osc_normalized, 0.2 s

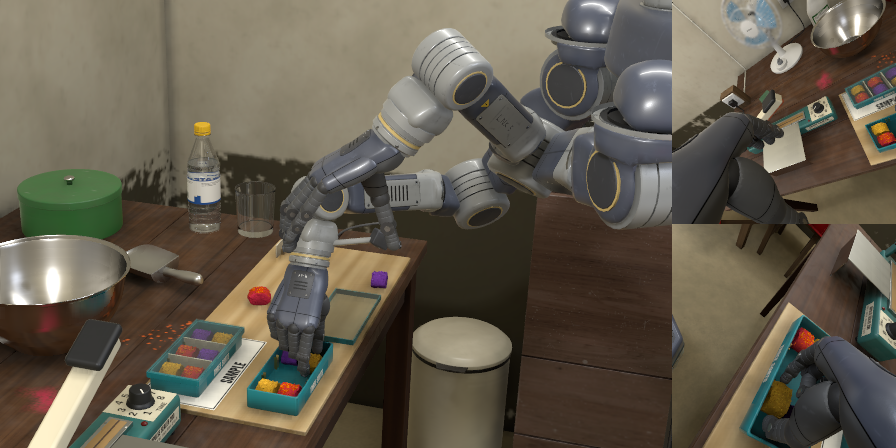R 457 -101 34, -4 -18 -98, 23 95 -19, 24, tips 16 19 125, 15 74 125, 6 43 71, -10 40 62, -22 39 56. L 401 136 326, 0 0 -100, -100 0 0, 96, tips 15 12 123, 21 -106 124, 4 -106 125, -13 -107 122, -28 -104 102. Camera 340 1257 793, 6 -93 -37, -100 -7 2

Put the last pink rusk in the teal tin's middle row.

[-0.011, -0.048, 0.030, -0.295, 0.069, 0.002, 0.51, -0.001, 0.007, 0.000, 0.000, 0.000, 0.000, 0.000, 0.000, 0.000, 0.000, -0.001, 0.008, 0.004, 0.002, 0.007, 0.002, 0.000, -0.001, 0.000, 0.000, 0.000, -1.00, 0.000, 0.000, 0.000, 0.000, 0.000, 0.000, 0.000, 0.000, 0.000, 0.000, 0.000, 0.000, 0.000, 0.000, 0.000]
